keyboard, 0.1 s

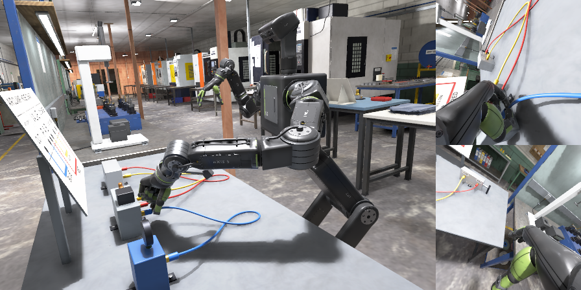R -49 165 1535, 0 100 0, -99 0 -15, 96, tips 15 -12 123, 21 106 124, 4 106 125, -13 107 122, -28 104 102. L -214 379 735, -38 91 -17, 40 0 -92, 0, tips 18 -37 105, 19 -52 107, 7 -44 63, -10 -41 57, -22 -41 51. Base. Camera 420, -2 25 97, 100 7 0

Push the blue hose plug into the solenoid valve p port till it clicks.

R> a1 L> d2 w1 thumb -1 1 1
